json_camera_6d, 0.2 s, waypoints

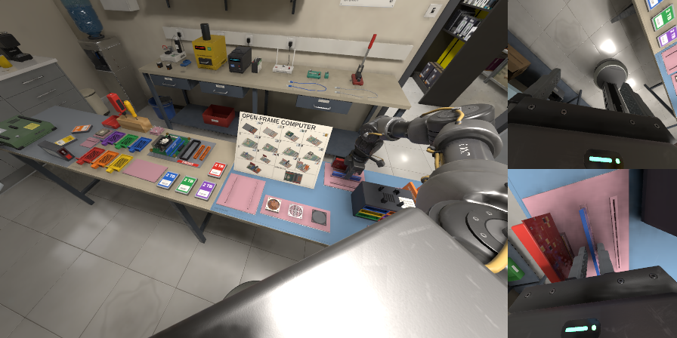R 466 29 846, 0 64 77, -29 73 -61, 20. L -549 51 304, 0 64 77, 92 -30 25, 110. Base. Camera 703, 0 -64 -77
{"right": {"position": [0.466, 0.029, 0.846], "rotation": [0.957, 0.225, -0.185, -0.292, 0.734, -0.614], "gripper": 0.020}, "left": {"position": [-0.549, 0.051, 0.304], "rotation": [-0.387, -0.706, 0.593, 0.922, -0.297, 0.248], "gripper": 0.110}, "base": [0.000, 0.000, 0.000]}

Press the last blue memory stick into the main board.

{"right": {"position": [0.466, 0.029, 0.846], "rotation": [0.956, 0.225, -0.185, -0.292, 0.734, -0.613], "gripper": 0.020}, "left": {"position": [-0.549, 0.051, 0.304], "rotation": [-0.387, -0.706, 0.593, 0.922, -0.297, 0.248], "gripper": 0.110}, "base": [0.000, 0.000, 0.000]}
